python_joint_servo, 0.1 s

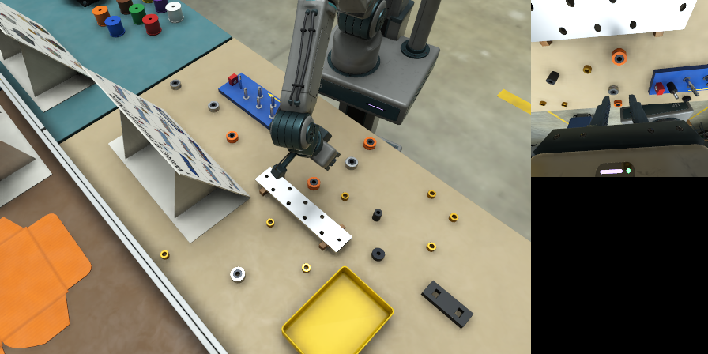R joints 0 36 13 91 6 81 25, 499 116 112, -49 13 -86, -25 -97 0, 34. Torso joints 505. Base. Camera 1035 323 883, -45 -32 -83, -53 85 -4
arm.servo_j([0.003, 0.630, 0.232, 1.589, 0.099, 1.415, 0.428])
arm.gripper.move(0.034)
torso.move(0.505)
base.move(0.000, 0.000, 0.000)

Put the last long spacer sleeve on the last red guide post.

arm.servo_j([-0.091, 0.722, 0.249, 1.436, 0.128, 1.456, 0.528])
